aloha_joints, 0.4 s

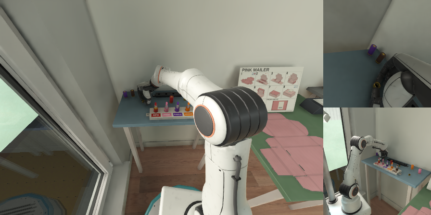R joints -25 19 92 19 42 -47, 625 373 -3, -4 11 -99, 71 70 5, 5, tips 24 47 154, 26 85 157, 9 61 105, -14 57 94, -31 56 85. Torso joints 292. Base. Camera 24 168 515, 73 10 -67, 13 -99 0
[-0.442, 0.325, 1.603, 0.329, 0.738, -0.826, 0.04, 0.024, 0.047, 0.154, 0.026, 0.085, 0.157, 0.009, 0.061, 0.105, -0.014, 0.057, 0.094, -0.031, 0.056, 0.085, 0.292, 0.000, 0.000, 0.000]

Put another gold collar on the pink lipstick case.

[-0.442, 0.323, 1.597, 0.322, 0.746, -0.822, 0.03, 0.024, 0.047, 0.154, 0.025, 0.083, 0.156, 0.009, 0.062, 0.100, -0.014, 0.058, 0.088, -0.030, 0.056, 0.081, 0.292, 0.000, 0.000, 0.000]
